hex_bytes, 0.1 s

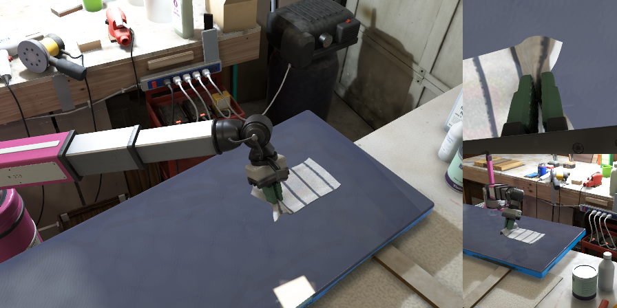R 120 869 717, 27 87 -41, -84 1 -54, 8. Camera 1867, 1 71 71, 100 -1 0

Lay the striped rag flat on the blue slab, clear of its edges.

81B87980C800800800E76
